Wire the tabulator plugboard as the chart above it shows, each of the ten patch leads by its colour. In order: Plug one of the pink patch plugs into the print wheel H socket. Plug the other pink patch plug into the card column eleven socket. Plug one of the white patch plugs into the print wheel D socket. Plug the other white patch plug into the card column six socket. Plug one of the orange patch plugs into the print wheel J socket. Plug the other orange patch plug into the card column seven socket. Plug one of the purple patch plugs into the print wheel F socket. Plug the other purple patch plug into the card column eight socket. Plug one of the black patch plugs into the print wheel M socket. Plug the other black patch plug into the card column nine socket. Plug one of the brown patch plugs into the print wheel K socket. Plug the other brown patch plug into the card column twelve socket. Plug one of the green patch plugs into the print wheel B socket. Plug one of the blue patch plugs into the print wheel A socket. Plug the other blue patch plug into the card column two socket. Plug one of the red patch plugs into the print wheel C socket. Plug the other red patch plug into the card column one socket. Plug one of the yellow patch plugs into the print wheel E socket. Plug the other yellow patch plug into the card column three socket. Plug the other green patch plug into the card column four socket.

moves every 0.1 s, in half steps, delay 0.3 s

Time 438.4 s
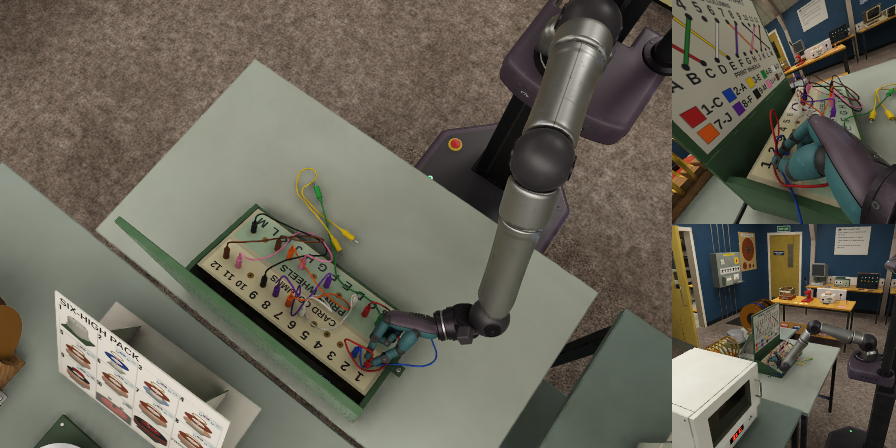C571 R518811289436542435425486565000t520540624i516556626m506545564r490541557l479541552e580725355

hold
hold
R497538490505498495500
R497540490
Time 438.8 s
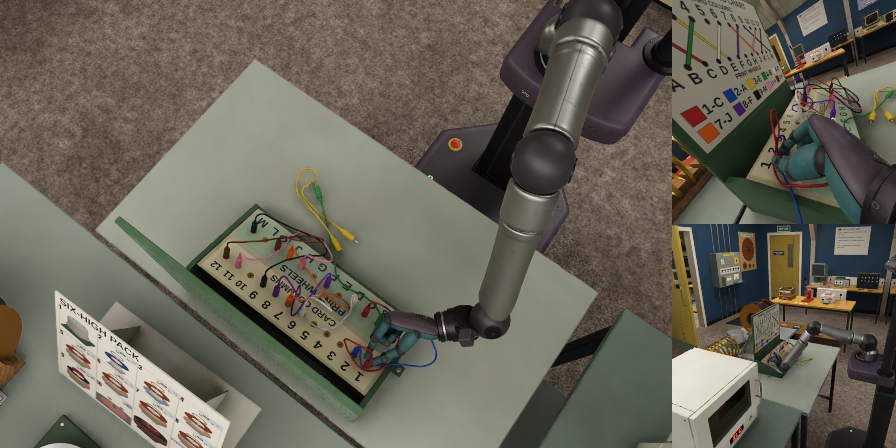C571 R518811289435542436426484565000t521540624i517557627m506545564r490541557l479541552e580726354

R496540487504498497500
R496542487
R496542487505498495500
hold
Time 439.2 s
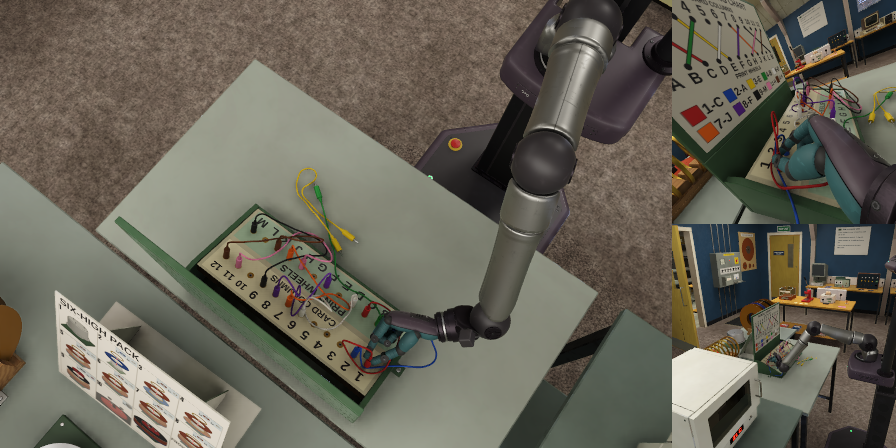C571 R518811289435541437426483565000t521541624i516558627m506545564r490541557l479541552e581726354

hold
hold
hold
hold
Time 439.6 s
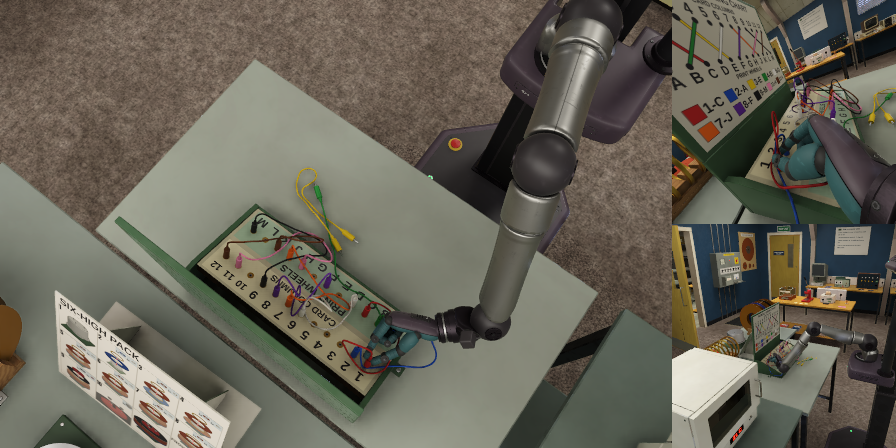C571 R518813289435543437426482565000t527544623i515561627m506545564r490541557l479541552e581728354

hold
hold
R492504501494496487500
R491484507489492480500
R491482509488494482500
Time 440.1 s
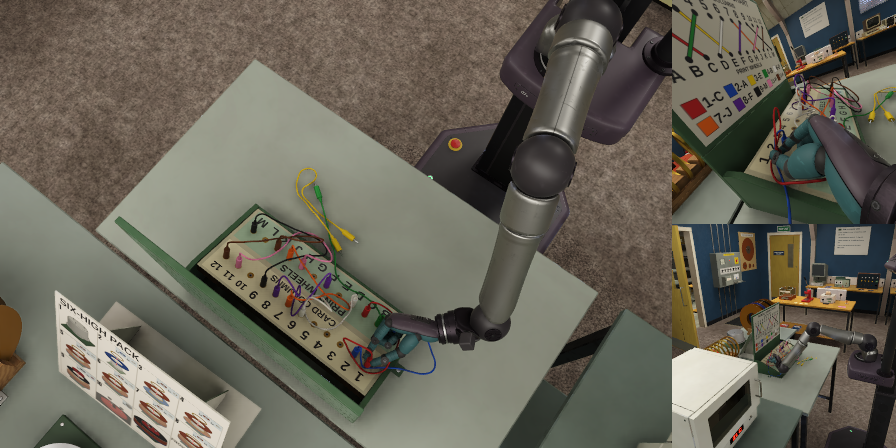C571 R518813289436543437425482564000t528545622i515562628m506545564r490541557l479541552e581727354

R493486505491496489500t492504499m500500501r500501500
R496492503t493502499i502489497m500500502r500500502l500500501
Rt493496500i501498498m500498504r500498503
Rt493492500i500503498m500499508r500500505l501498506
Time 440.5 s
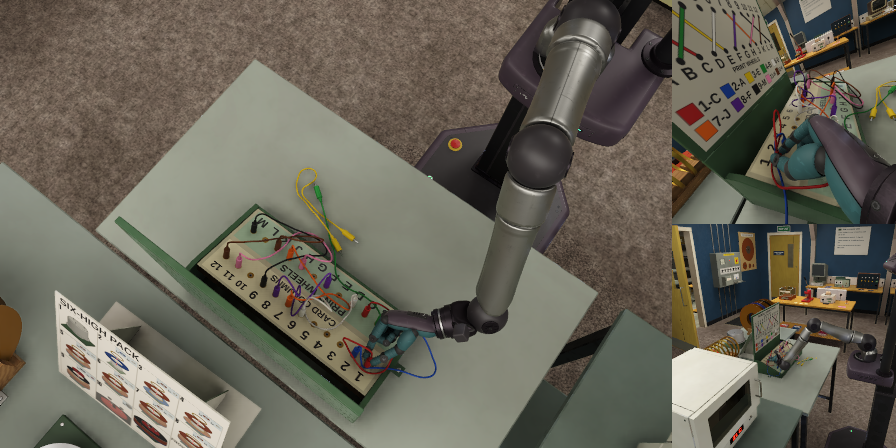C571 R517811289441545433422492562000t522540624i515559627m506545564r490542557l479541552e578720357

Rt494492500i500504498r500499504l500499504
Rt495493500i499505499m500500505l500500503
Rt498497500i499503500m500500502r500500502l500500502
Rt500499500i500501501r500500502l500500502
